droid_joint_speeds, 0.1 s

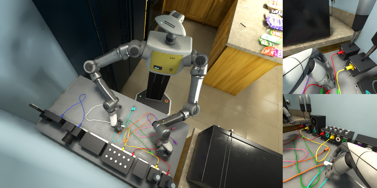R joints 23 66 -63 111 21 -23 85, 551 -255 42, -3 50 -87, 100 6 0, 0, tips 18 42 122, 19 64 123, 7 47 71, -11 44 63. L joints 40 14 -43 86 5 -99 134, 719 100 107, 38 -33 -86, -25 -94 24, 10, tips 17 -32 122, 18 -70 123, 7 -47 80, -11 -43 71. Torso joints 827. Base. Camera 842 -76 1229, -47 -6 -88, -19 98 4

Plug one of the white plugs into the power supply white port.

[0.31, 0.31, -0.21, 0.30, 0.01, -0.06, 0.32, 1.00, 0.000, 0.000, 0.000, 0.000, 0.000, 0.000, 0.000, 0.010, -0.009, 0.000, 0.008, -0.010, 0.01, 0.00, 0.01, 0.02, 0.01, -0.03, -0.01, 0.91, 0.000, 0.000, 0.000, 0.000, 0.000, 0.000, 0.000, 0.000, 0.000, 0.000, 0.000, 0.000, -0.015, 0.000, 0.000, 0.00]
